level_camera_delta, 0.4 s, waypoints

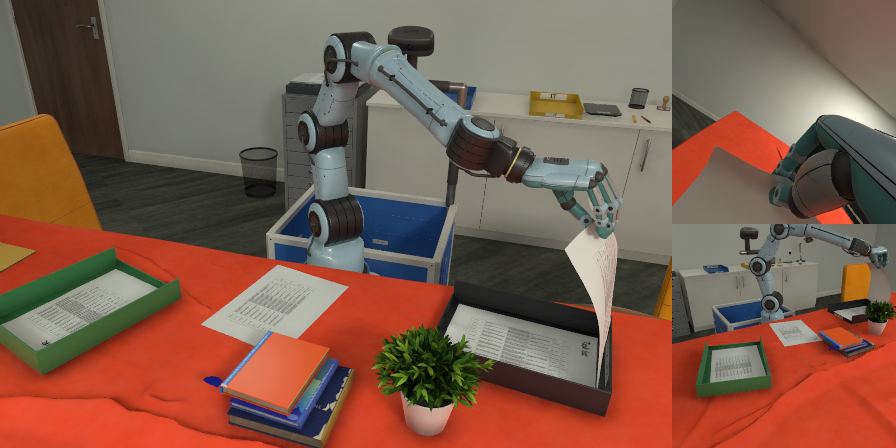R 464 413 846, 53 82 -22, 76 -57 -32, 0, tips 18 45 149, 25 63 150, 4 59 150, -15 57 145, -32 59 130. Camera 730, 0 44 90, 100 -1 0

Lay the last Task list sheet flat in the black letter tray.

R389608561495500490500t500509497i500495498m500497499r500500500l500500500
